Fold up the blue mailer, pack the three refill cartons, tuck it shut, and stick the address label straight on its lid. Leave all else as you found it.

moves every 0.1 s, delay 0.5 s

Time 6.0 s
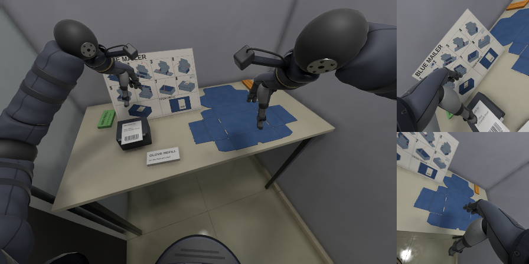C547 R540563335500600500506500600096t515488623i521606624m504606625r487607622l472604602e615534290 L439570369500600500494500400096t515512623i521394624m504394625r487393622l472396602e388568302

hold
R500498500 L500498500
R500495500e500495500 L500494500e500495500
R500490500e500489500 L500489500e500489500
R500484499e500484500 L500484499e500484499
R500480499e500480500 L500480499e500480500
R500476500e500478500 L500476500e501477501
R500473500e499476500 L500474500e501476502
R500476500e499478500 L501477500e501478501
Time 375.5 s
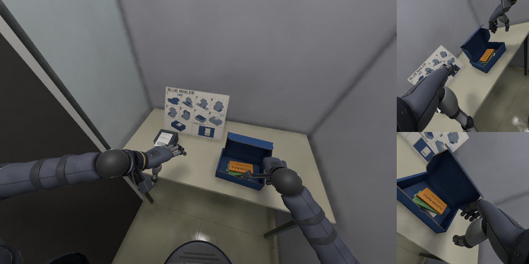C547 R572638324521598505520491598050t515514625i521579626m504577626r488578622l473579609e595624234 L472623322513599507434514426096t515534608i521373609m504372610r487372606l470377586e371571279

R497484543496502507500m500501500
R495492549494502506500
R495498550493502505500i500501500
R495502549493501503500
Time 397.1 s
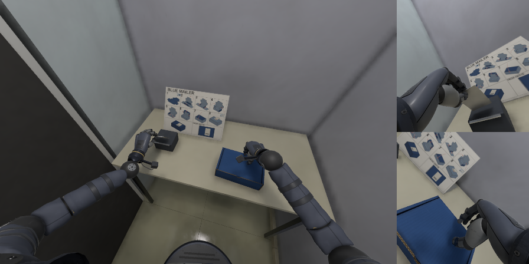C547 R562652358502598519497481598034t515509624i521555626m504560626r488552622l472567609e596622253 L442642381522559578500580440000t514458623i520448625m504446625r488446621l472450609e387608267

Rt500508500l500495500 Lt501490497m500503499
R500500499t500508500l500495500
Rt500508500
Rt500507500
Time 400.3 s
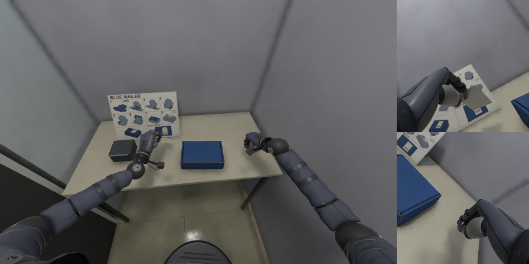C547 R563651371498598520474480594000t515541624i521551625m504549625r488551622l472553609e602614264 L450642380520559578501580440000t515458624i520448625m504446626r488446621l472450609e390611268

R480502517498488500500 L541497495500496500500
R480502517498488500500 L541497495500497500500e533511507
R479501517499488500500 L541498495500497500500e534509508
R480501516499489500500 L540498496500496500500e537509506
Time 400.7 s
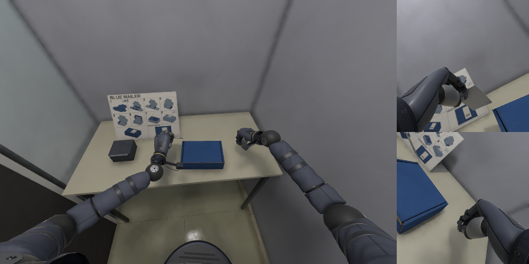C547 R554652379495598517457483589000t515541624i521551625m504550625r488551622l472553609e598611274 L467641378516559579504580440000t515458624i520448625m504446626r488446621l472450609e401618270

R482502515499490500500 L540498495500496500500e538508505
R487501511499492500500 L539499495500497500500
R491500507499495500500 L536500496500497500500
R496500503500497500500 L527503497
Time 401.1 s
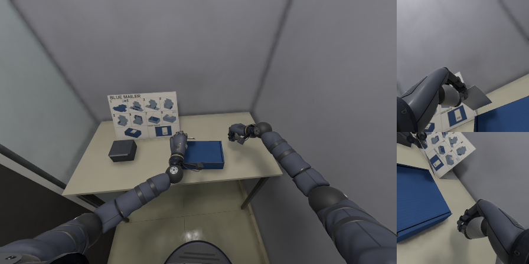C547 R545653386492599513441485580000t515541624i521551625m504550625r488551622l472553609e591607286 L485640376511559580507580440000t515458624i520448625m504446626r488446621l472450609e415624273

R499500501 L517506497501499500500
L508508498
L502507499
hold
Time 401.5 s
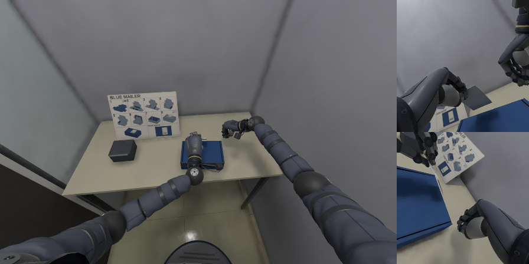C547 R538654392490599510431486571000t515541624i521551625m504550625r488551622l472553609e582603295 L502639374507559580511580441000t515458624i520448625m504446626r488446621l472450609e432627275

hold
L500500500
hold
hold
